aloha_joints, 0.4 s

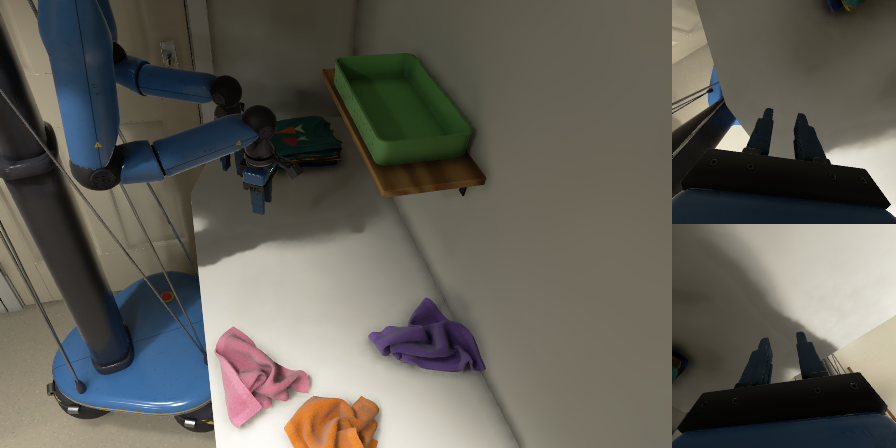R joints -2 -15 114 0 -99 -138, 341 -204 937, 0 0 -100, -64 -76 0, 36. L joints -43 -4 98 0 -94 -92, 327 -10 907, 1 0 -100, 71 -71 1, 31. Torso joints 842. Base. Camera 66 -1073 1759, 35 63 -70, 90 -42 7
[-0.743, -0.064, 1.717, -0.004, -1.645, -1.612, 0.33, -0.039, -0.262, 1.995, 0.003, -1.736, -2.402, 0.38, 0.842, 0.000, 0.000, 0.000]

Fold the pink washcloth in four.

[-0.747, -0.063, 1.716, -0.005, -1.646, -1.608, 0.33, -0.035, -0.263, 1.996, 0.005, -1.735, -2.406, 0.38, 0.842, -0.018, -0.069, -0.031]
